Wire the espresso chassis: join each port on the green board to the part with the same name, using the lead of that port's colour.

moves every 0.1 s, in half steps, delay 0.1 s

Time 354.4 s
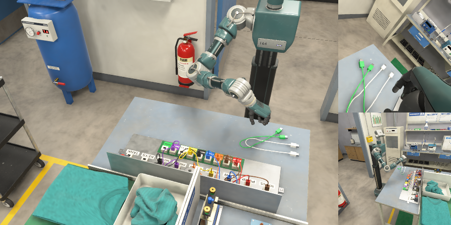C543 R588756506500600494600500492021t515521625i515572625m506543574r490540566l479539560e523732573

R560530530468426494500
R558532528468426489500
R557534524470428484500
R553538522471428480500
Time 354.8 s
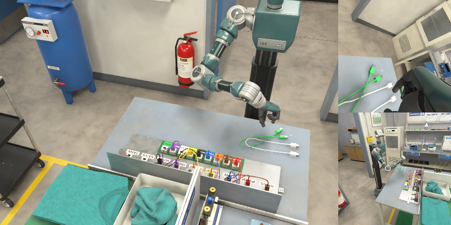C543 R600762511513596474590500543021t515521625i515572625m506543574r490540566l479539560e528736572

R551540521473428476500
R549544518474428472500
R546548518477428469500
R542554513483430467500
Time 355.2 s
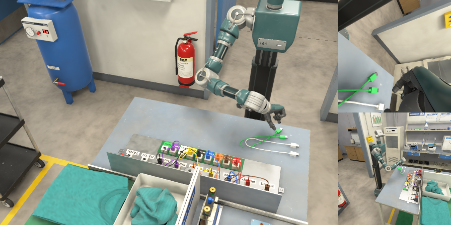C543 R611770515543586471558499582021t515521625i515572625m506543574r490540566l479539560e534740572

R536556510486434467500
R528554507491448473500
R518546505495464480500
R511536503496482490500
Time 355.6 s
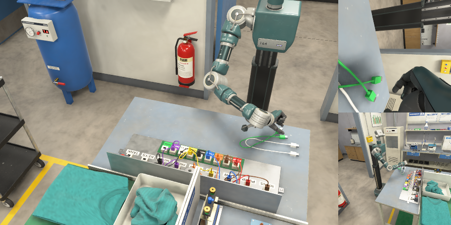C543 R620780518570570489516499599021t515521625i515572625m506543574r490540566l479539560e545743568

R507524502
R503512503
R501504501
hold
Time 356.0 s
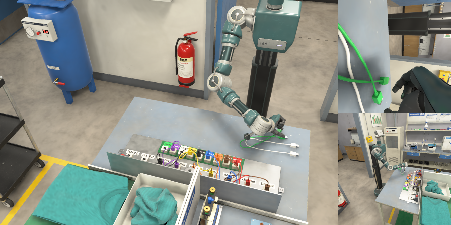C543 R621785519574566494508500600021t515521625i515572625m506543574r490540566l479539560e548743567

hold
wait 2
R501508501501500501500
R501518501t500502500i500498500
R501526501500500503500t500506499i500496499m500500499r500500499
